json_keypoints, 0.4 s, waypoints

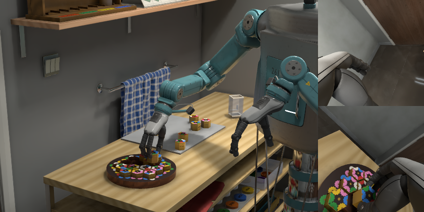R 467 -250 82, 5 -3 -100, 91 42 3, 32, tips 15 24 124, 21 71 125, 4 71 125. L 413 216 258, 0 0 -100, -100 0 0, 96, tips 15 12 123, 21 -106 124, 4 -106 125. Base. Camera 1230 1255 767, -44 -85 -29, -89 46 0
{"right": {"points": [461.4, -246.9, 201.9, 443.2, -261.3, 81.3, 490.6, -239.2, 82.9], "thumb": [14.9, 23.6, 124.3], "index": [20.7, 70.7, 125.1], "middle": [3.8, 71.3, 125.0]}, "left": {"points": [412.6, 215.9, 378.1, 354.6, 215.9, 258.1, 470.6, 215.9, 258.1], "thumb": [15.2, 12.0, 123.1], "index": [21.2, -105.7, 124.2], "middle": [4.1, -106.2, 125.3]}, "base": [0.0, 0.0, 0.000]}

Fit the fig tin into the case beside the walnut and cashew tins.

{"right": {"points": [460.8, -247.5, 177.7, 448.9, -258.3, 57.3, 483.2, -242.4, 58.4], "thumb": [14.9, 33.6, 122.3], "index": [20.7, 63.7, 124.1], "middle": [4.0, 67.9, 124.2]}, "left": {"points": [412.6, 215.8, 378.2, 354.6, 215.8, 258.2, 470.6, 215.8, 258.2]}, "base": [0.1, -0.1, 0.000]}
